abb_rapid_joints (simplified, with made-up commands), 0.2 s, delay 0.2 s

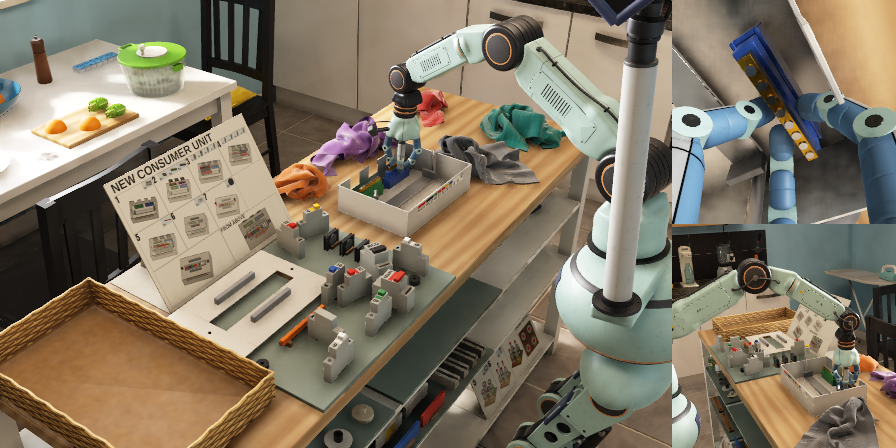R joints 12 50 70 4 54 47, 607 -126 50, 2 3 -100, 48 -88 -2, 14, tips 0 -15 145, 16 9 147, -12 5 144. Torso joints 301. Base. Camera -359 1491 1074, 50 -68 -54, -81 -59 0
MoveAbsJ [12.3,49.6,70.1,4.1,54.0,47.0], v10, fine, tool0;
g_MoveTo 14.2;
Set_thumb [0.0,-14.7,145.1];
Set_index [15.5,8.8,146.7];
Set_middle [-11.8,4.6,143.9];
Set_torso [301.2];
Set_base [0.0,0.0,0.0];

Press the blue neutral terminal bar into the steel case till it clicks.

MoveAbsJ [12.3,49.7,69.9,4.0,53.9,47.1], v10, fine, tool0;
g_MoveTo 11.3;
Set_thumb [0.0,-15.0,145.1];
Set_index [14.5,8.2,146.1];
Set_middle [-11.5,4.9,143.8];
Set_base [0.0,0.1,0.0];
